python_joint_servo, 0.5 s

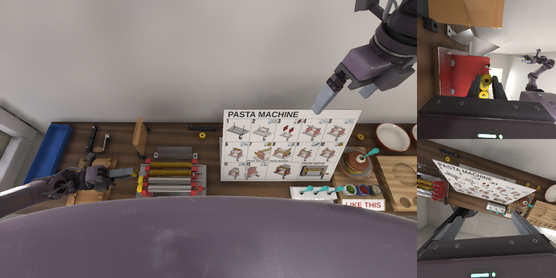R joints 156 58 -137 126 -83 32 126, 377 -276 438, 0 0 -100, 34 -94 0, 110. L joints 13 62 -71 68 -3 80 116, 323 263 108, 17 -99 0, -1 0 100, 24. Torso joints 927. Base. Head 0 63. Camera 117 1 767, 45 0 -89, 0 -100 0
right.servo_j([2.718, 1.008, -2.385, 2.195, -1.455, 0.557, 2.202])
right.gripper.move(0.110)
left.servo_j([0.220, 1.077, -1.240, 1.188, -0.050, 1.403, 2.020])
left.gripper.move(0.024)
torso.move(0.927)
base.move(0.000, 0.000, 0.000)
head.move(-0.001, 1.099)

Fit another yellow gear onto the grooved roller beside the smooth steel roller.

left.servo_j([0.207, 1.067, -1.226, 1.207, -0.050, 1.373, 2.019])
left.gripper.move(0.000)
